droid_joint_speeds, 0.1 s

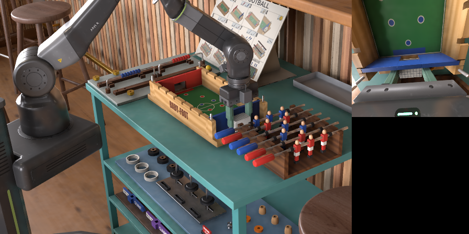R joints 41 57 72 0 51 -112, 454 -435 50, 0 0 -100, 94 -33 0, 55. Torso joints 423. Base. Camera -849 -1341 897, 66 59 -46, 64 -77 -7

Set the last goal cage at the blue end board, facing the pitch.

[0.00, 0.00, 0.00, 0.00, 0.00, 0.00, 0.39, 0.000, 0.000, 0.000, 0.00]
